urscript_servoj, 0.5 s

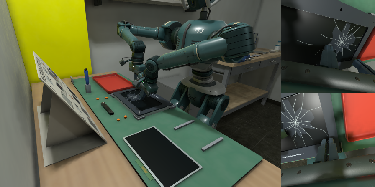R joints 98 33 -106 115 -88 77 -99, 384 -96 59, -1 0 -100, 0 -100 0, 6. L joints 99 30 -115 105 -78 44 -112, 427 21 38, 1 -42 -91, 1 -91 42, 0. Torso joints 388. Base. Camera 834 639 392, -49 -77 -41, -84 53 2
servoj([1.7179, 0.5701, -1.8553, 2.0012, -1.5363, 1.3370, -1.7365]) # right
rq_move(242) # right
servoj([1.7283, 0.5260, -2.0114, 1.8357, -1.3578, 0.7758, -1.9544]) # left
rq_move(255) # left
set_torso([0.388])
set_base([0.000, 0.000, 0.0000])

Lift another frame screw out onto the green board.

servoj([1.6698, 0.3363, -1.8235, 1.4904, -1.4617, 1.3584, -2.0220]) # right
rq_move(255) # right
servoj([1.7199, 0.5221, -2.0175, 1.8312, -1.3620, 0.7728, -1.9544]) # left
